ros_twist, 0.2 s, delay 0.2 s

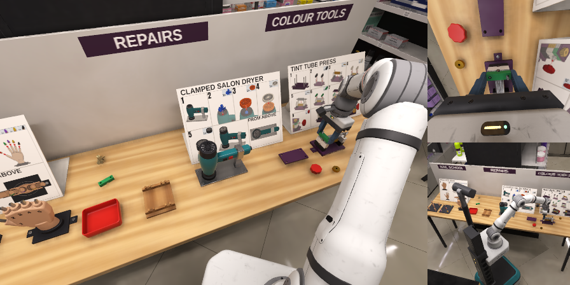R 673 -129 79, -1 0 -100, 82 57 -1, 53. Base. Camera 0 169 669, 65 17 -74, 25 -97 0

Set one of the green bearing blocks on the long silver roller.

twist: {linear: {x: -0.005, y: -0.001, z: -0.013}, angular: {x: 0.00, y: 0.00, z: 0.00}}
gripper: {position: 0.042}
cmd_vel: {linear: {x: 0.000, y: 0.000}, angular: {z: 0.00}}
